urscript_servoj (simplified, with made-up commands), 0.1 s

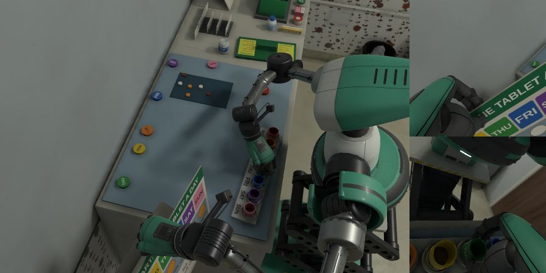R joints 80 36 -72 121 108 -84 -59, 298 -5 55, -1 0 -100, -78 62 0, 30, tips 15 25 124, 24 71 125, 6 71 125, -10 43 56, -22 42 50. L joints 135 82 -79 89 96 -88 -2, 495 461 365, 14 -2 -99, -97 20 -14, 0, tips 14 -39 124, 24 -53 125, 5 -53 125, -10 -43 56, -22 -42 51. Torso joints 168. Base. Camera 335 755 1172, 13 -59 -79, -97 -25 2
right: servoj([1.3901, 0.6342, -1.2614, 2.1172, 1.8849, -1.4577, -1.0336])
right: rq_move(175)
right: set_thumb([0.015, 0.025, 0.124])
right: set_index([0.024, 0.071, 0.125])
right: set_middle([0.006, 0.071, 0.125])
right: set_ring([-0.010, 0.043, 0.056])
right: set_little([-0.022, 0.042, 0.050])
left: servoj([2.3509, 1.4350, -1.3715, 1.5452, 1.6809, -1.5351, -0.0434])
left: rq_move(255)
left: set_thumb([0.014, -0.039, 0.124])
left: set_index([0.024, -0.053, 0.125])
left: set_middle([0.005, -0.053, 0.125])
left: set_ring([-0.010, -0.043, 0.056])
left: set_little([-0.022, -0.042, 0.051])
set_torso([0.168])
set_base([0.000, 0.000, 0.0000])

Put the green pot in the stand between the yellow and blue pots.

right: servoj([1.3814, 0.6396, -1.2668, 2.1213, 1.8752, -1.4520, -1.0394])
right: rq_move(214)
right: set_thumb([0.016, 0.040, 0.120])
right: set_index([0.023, 0.062, 0.123])
right: set_middle([0.006, 0.063, 0.123])
right: set_ring([-0.010, 0.043, 0.055])
right: set_little([-0.021, 0.042, 0.050])
left: servoj([2.3524, 1.4341, -1.3702, 1.5452, 1.6806, -1.5369, -0.0424])
left: set_thumb([0.015, -0.050, 0.120])
left: set_index([0.022, -0.047, 0.122])
left: set_middle([0.006, -0.047, 0.122])
left: set_ring([-0.010, -0.042, 0.056])
left: set_little([-0.021, -0.042, 0.051])
set_base([0.000, 0.000, -0.0001])
